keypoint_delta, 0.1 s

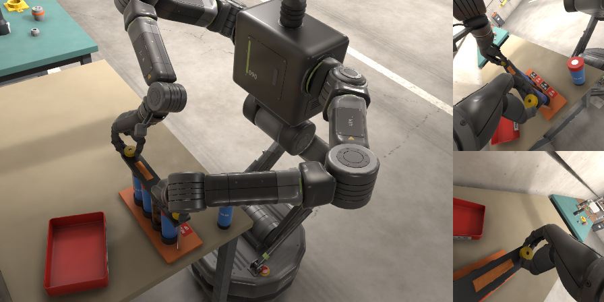R -195 748 755, 0 100 0, -95 0 30, 22, tips 17 27 124, 24 63 125, 6 65 125, -10 40 59, -21 39 54. L -48 749 560, 1 100 -1, 37 -1 -93, 23, tips 16 -28 124, 24 -66 125, 7 -66 125, -10 -40 59, -21 -40 54. Base. Camera 925, 6 69 72, 100 -9 0

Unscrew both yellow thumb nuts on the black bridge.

R500499501485501517513501481t500519494i499492498m500491497r500501498l500500499 L499499500505501523493500478t501484496i498511497m499508497r500499499l500499498 B500500500
